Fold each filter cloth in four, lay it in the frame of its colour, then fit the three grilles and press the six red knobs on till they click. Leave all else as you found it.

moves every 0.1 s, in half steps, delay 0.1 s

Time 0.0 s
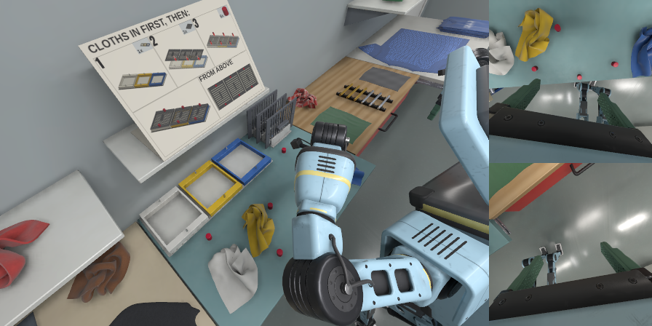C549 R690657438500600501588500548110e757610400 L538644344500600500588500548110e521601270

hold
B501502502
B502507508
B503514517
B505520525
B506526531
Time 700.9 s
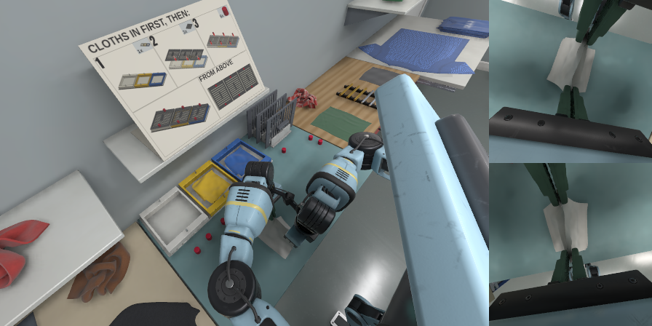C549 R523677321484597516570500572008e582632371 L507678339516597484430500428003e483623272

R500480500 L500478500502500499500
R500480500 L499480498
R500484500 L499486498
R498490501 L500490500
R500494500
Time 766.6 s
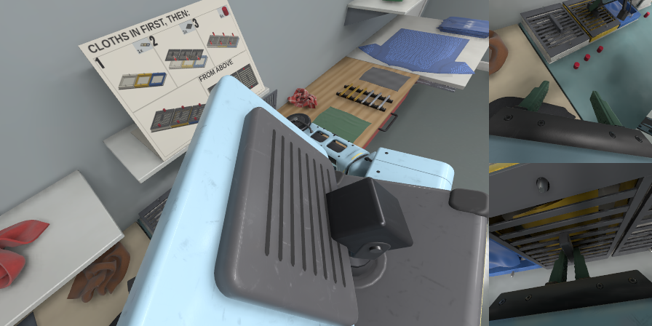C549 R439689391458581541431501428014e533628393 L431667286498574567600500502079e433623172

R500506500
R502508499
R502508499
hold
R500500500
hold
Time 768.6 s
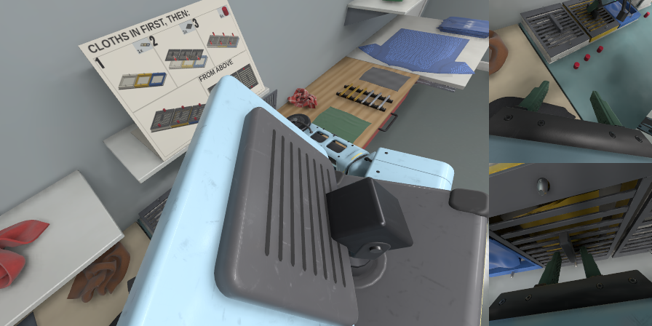C549 R439689390458581541431501428037e533629393 L431667286498574567600500502079e433623172

R507480496
R511474495499502503500
R520470497499502506500
R529470505499504506500
R543472513499508510500
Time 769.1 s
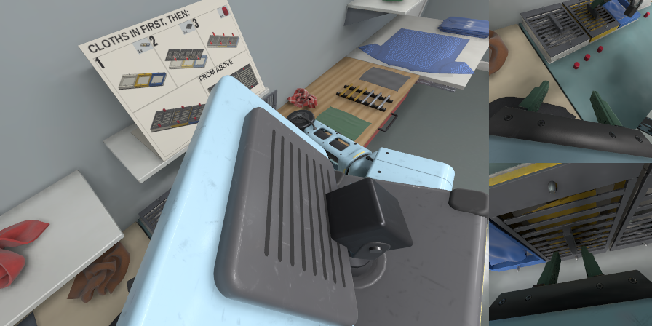C549 R443683390457580541430499429040e536626395 L431667286498574567600500502079e433623172

R558476518499510513503
R568478521500510514500
R570478525501512516500
R571478527499512517500
R568478526499512517503
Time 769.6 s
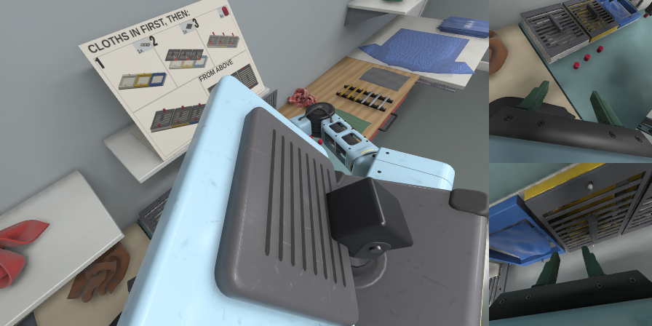C549 R462675396450573546424487436043e559625404 L431667286498574567600500502079e433623172

R562482527500514519500
R556486526500514519500
R545488526499516522500
R536490527500518526500
R531494528500520526500
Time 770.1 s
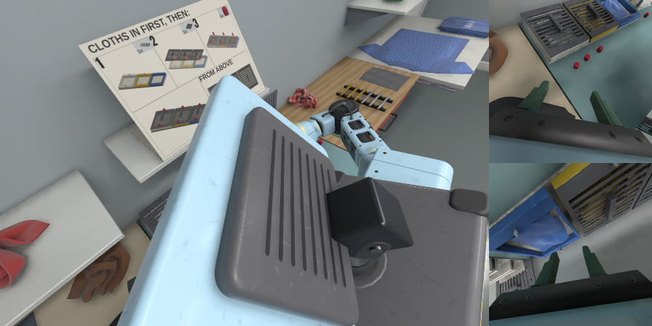C549 R476671403443562553420471448046e577626405 L431667286498574567600500502079e433623172

R530496529500520526503
R530496529499520529500e540504496
R530494529499520529500
R530494529501520528500
R529496527501520528500
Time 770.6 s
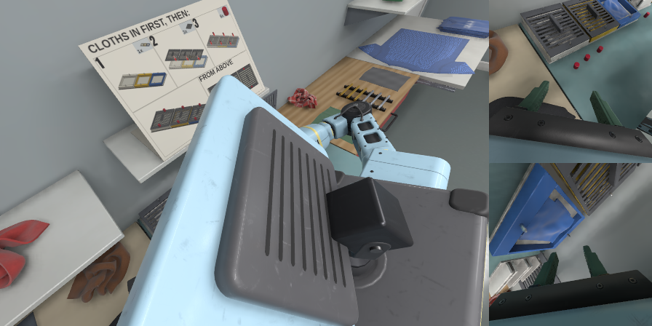C549 R483670410439549563421451462049e586628404 L431667286498574567600500502079e433623172

R531496528500520526500
R531494528498520527504
R530494529499520529500
R530494529501520528500
R532496529501520528500
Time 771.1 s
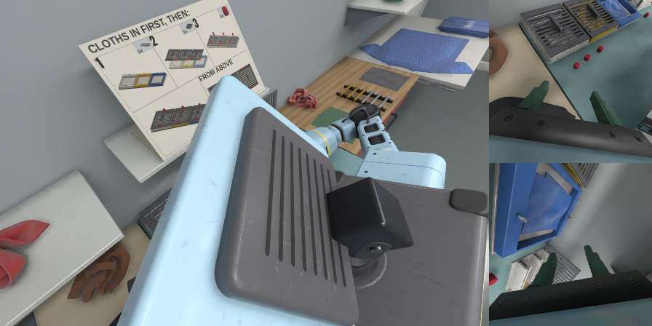C549 R492668418442533574431431477053e594630402 L431667286498574567600500502079e433623172

R534496528501520528500
R532496529500520526500
R531496530500520526503
R530498538501520528500
R530502545499520529500
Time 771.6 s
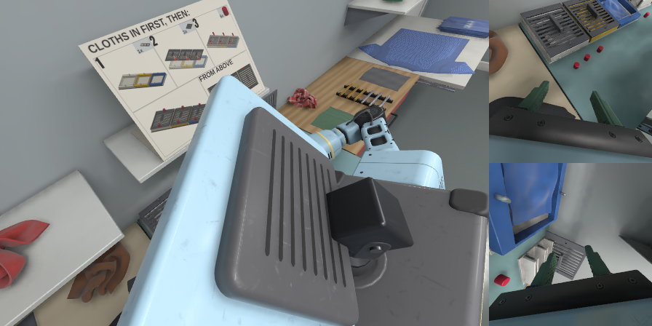C549 R501667426450519584448415488056e598632401 L431667286498574567600500502079e433623172

R527504554499520529500
R525504560500520526500e497502499
R523506563500520526500e494502501
R523508563501520528503e492506503
R523510563499520529500
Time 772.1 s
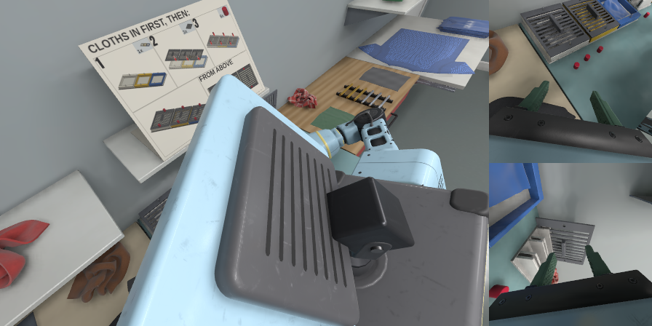C549 R508668442463508592471404496056e599633400 L431667286498574567600500502079e433623172

R523506563498518527500
R524508561499518524500
R523508556500518523500
R518506543500514519500
R512504530499510513500
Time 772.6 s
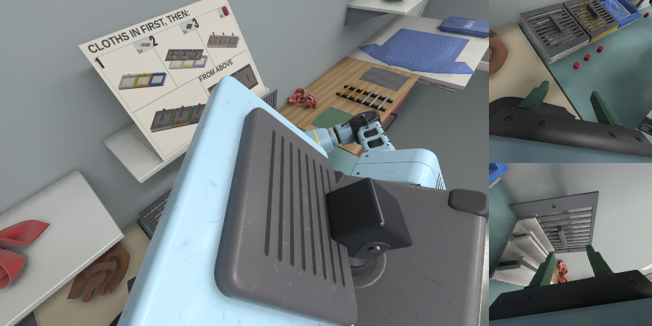C549 R514670458478501597495400500059e596636400 L431667286498574567600500502079e433623172

R508504516500506507500
R504502507
hold
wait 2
R498500501
hold
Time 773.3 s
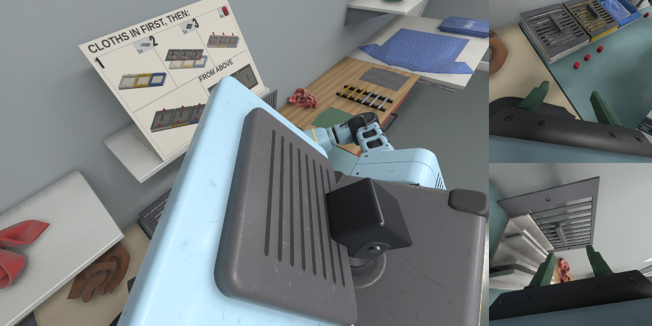C549 R515671461481500598499400500059e595637401 L431667286498574567600500502079e433623172

R499500503
R497500507
R496502509501500502500
R496502509
R496502509
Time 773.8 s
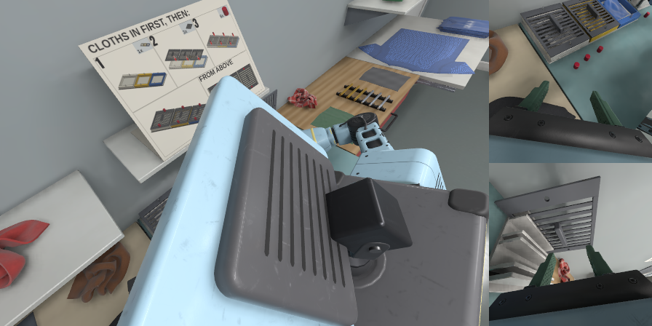C549 R515671463481500598500400500059e594638401 L431667286498574567600500502079e433623172

R496502509501500502497
R497502511
R497502511
R496502509
R496502509
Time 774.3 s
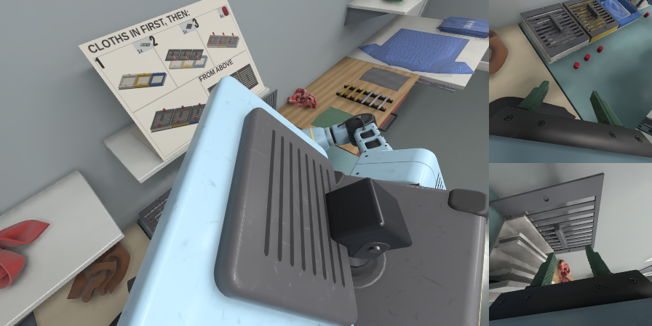C549 R514672466481499598501400499056e593638401 L431667286498574567600500502079e433623172

R497502511
R497502511499500503500
R495504510
R495504510
R496502509500500500497
